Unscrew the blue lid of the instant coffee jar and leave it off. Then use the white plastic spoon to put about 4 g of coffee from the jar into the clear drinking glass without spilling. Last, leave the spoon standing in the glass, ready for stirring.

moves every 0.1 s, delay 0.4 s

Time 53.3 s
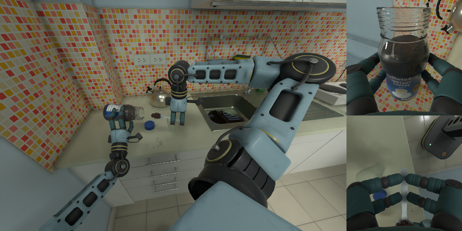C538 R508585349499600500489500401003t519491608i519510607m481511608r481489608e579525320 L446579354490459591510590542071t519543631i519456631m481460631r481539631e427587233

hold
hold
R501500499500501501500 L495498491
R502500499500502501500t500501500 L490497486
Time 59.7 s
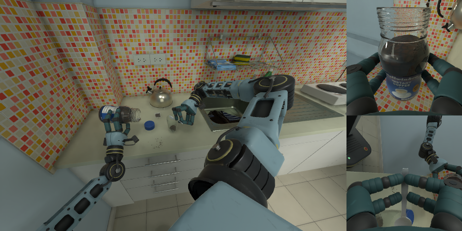C538 R509593353451560437429430489000t519492608i519508607m481511609r481489608e578538327 L443579351490459591509590542071t519543631i519456631m481460631r481539631e424588229

R509501501532488483500
R509497500531487484500
R508490496526480488500
R506484491520473491500
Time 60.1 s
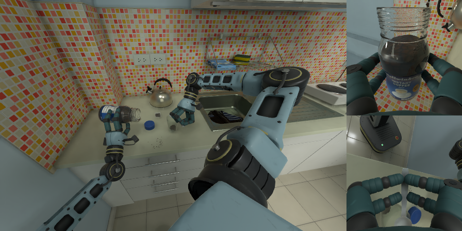C538 R511595353474585455419455461000t519492608i519508607m481511609r481489608e579532324 L443578351490459591510590542071t519543631i519456631m481460631r481539631e424587229

R504478488513466493500
R501474487509463494500 L501498499500500501500
R497473488506462495500 L504496500500500503500
R493473490505463495500 L508494502501500507500
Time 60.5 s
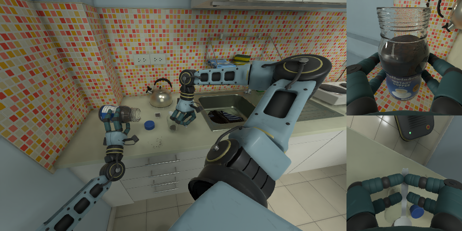C538 R515592353497599484429486431000t519492608i519508607m481511609r481489608e579525320 L443578351490459591510590542071t519543631i519456631m481460631r481539631e424588229

R491477492504467495500 L513491504501500512500e503489509
R489482494503472495500 L516489506502500515500
R491488495501479496500e490508515 L515489505502500514500
R493492496501486497500 L512491504501500510500
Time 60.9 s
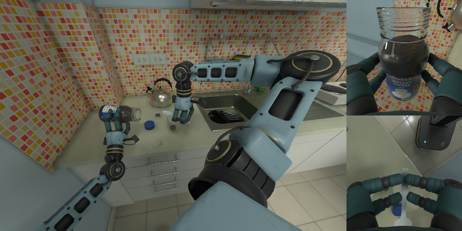C538 R514583350508599494466497406000t519492608i519508607m481511609r481489608e578524320 L444577352492458590505590543071t519543631i519456631m481460631r481539631e424587230

hold
L504496499
R500499498500499500500 L502498498500500501500
R500499498
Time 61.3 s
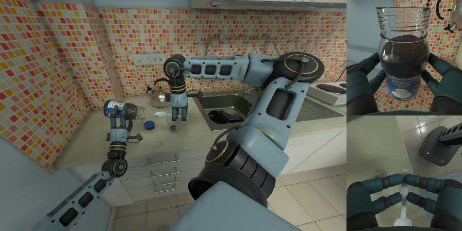C539 R511579349514599498489500401000t519492608i519508607m481511609r481489608e575526324 L449575354498456590492589544071t519543631i519456631m481460631r481539631e425584233

hold
hold
hold
hold
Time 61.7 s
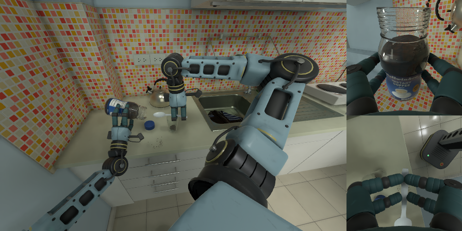C538 R510579349515599499491500400000t519492608i519508607m481511609r481489608e575526325 L450574354499456590491589544071t519543631i519456631m481460631r481539631e425583233

L503497498501500502500
R500500498500500501500 L506495497501500505500
R499501499500500502500 L513492497502500510500
R498502499501500503500 L519489496502500514500
R498503499501500504500 L525487495502500517500
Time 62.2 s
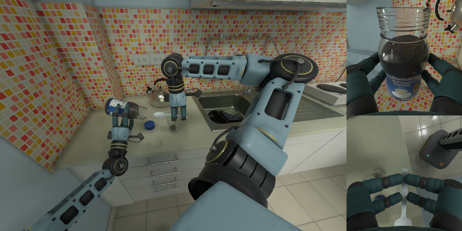C538 R510579349514599499491500400000t519492608i519508607m481511609r481489608e575526325 L450574354499456590491589544071t519543631i519456631m481460631r481539631e425583233

R496503498501500504500 L526486495502500517500
R488500499500500501500 L520489496502500513500
R479498500500500498500 L512493497501500508500
R474499502
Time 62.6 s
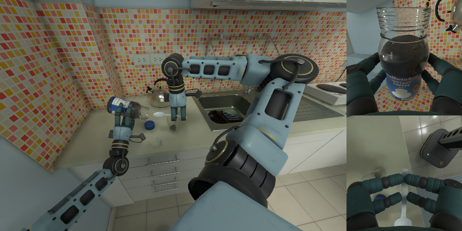C538 R510580349512599499491500400000t519492608i519508607m481511609r481489608e576527324 L456572353505455589478586545071t519543631i519456631m481460631r481539631e425582234

R473501502
R475503501500500501500
R478504500500500503500
R482507499501500507500
